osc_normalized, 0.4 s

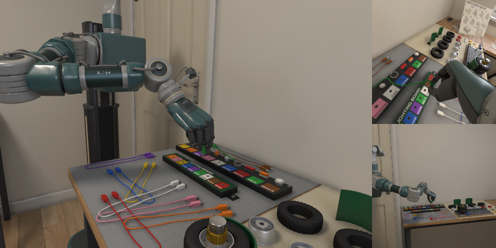R 579 -8 105, 0 34 -94, 100 0 0, 0, tips 15 36 124, 16 56 126, 7 45 63, -10 43 56, -22 42 51. Base. Camera 980 -445 293, -72 66 -21, 67 74 3

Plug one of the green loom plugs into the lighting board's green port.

[0.002, -0.019, -0.054, 0.393, 0.032, 0.217, 0.99, 0.000, 0.000, 0.000, 0.000, 0.000, 0.000, 0.000, 0.000, 0.000, 0.000, 0.000, 0.000, 0.000, 0.000, 0.000, 0.000, 0.000, 0.000]
